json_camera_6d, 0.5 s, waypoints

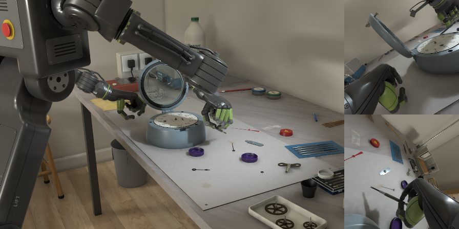R 140 50 1338, -7 99 12, 88 11 -45, 0, tips 18 35 106, 19 52 108, 7 45 63, -10 43 56, -22 42 51. L -129 13 1586, 40 89 22, -86 45 -23, 3, tips 17 -34 107, 18 -60 107, 6 -43 74, -10 -40 66, -21 -39 59. Base. Camera 554, -4 -94 -33
{"right": {"position": [0.140, 0.050, 1.338], "rotation": [0.462, -0.073, 0.884, 0.884, 0.114, -0.453], "gripper": 0.000, "thumb": [0.018, 0.035, 0.106], "index": [0.019, 0.052, 0.108], "middle": [0.007, 0.045, 0.063], "ring": [-0.010, 0.043, 0.056], "little": [-0.022, 0.042, 0.051]}, "left": {"position": [-0.129, 0.013, 1.586], "rotation": [0.305, 0.098, -0.947, -0.864, 0.447, -0.232], "gripper": 0.003, "thumb": [0.017, -0.034, 0.107], "index": [0.018, -0.060, 0.107], "middle": [0.006, -0.043, 0.074], "ring": [-0.010, -0.040, 0.066], "little": [-0.021, -0.039, 0.059]}, "base": [0.000, 0.000, 0.000]}

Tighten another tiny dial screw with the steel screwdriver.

{"right": {"position": [0.141, -0.003, 1.318], "rotation": [-0.028, 0.101, 0.994, 0.996, -0.086, 0.037], "gripper": 0.000, "thumb": [0.018, 0.040, 0.104], "index": [0.020, 0.047, 0.105], "middle": [0.007, 0.045, 0.063], "ring": [-0.010, 0.042, 0.056], "little": [-0.021, 0.041, 0.052]}, "left": {"position": [-0.129, 0.013, 1.586], "rotation": [0.305, 0.098, -0.947, -0.864, 0.447, -0.231], "gripper": 0.003, "thumb": [0.017, -0.034, 0.107], "index": [0.018, -0.060, 0.107], "middle": [0.006, -0.043, 0.073], "ring": [-0.010, -0.040, 0.066], "little": [-0.021, -0.039, 0.059]}, "base": [0.000, 0.000, 0.000]}
